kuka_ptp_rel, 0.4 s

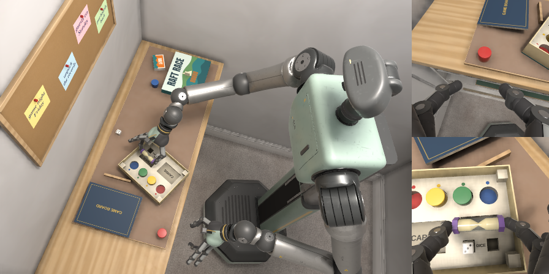R joints 26 22 -27 82 -55 -41 126, 626 -108 88, 41 38 -83, 74 -67 6, 72, tips 0 -49 145, 23 93 136, 0 41 147, -23 94 136. L joints -32 25 -8 128 -1 -48 113, 434 241 120, 71 -6 -70, -9 -100 0, 53, tips 0 36 145, 23 -102 129, 0 -34 147, -23 -103 129. Torso joints 934. Base. Camera 567 454 1408, -13 -44 -89, -99 2 14

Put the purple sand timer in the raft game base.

R: PTP_REL {A1 -0.07, A2 -0.88, A3 -1.60, A4 -4.30, A5 4.28, A6 2.12, A7 -4.68}
R: GRIP(56.9)
L: PTP_REL {A1 -0.04, A2 -0.01, A3 -0.01, A4 0.03, A5 0.05, A6 0.01, A7 -0.05}
L: GRIP(52.7)
